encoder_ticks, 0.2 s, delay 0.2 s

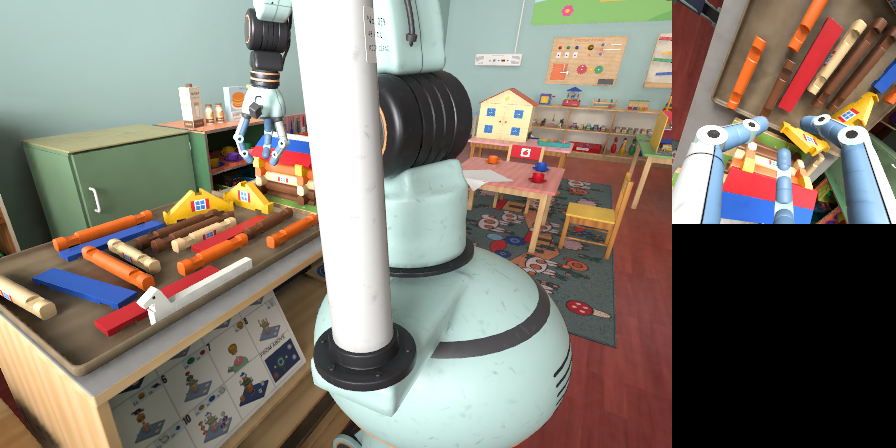R joints 25 11 119 10 39 -35, 384 -165 1000, 11 1 -99, 99 4 11, 42, tips 0 -29 146, 25 15 147, -26 15 147. Torso joints 281. Base. Camera -220 441 1197, 51 -76 -40, -83 -56 1
2333,2170,3398,2167,2490,1651,42,0,-29,146,25,15,147,-26,15,147,281,0,0,2048

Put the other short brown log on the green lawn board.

2308,2312,3386,2129,2411,1675,43,0,-29,147,26,15,147,-26,15,147,281,0,0,2048
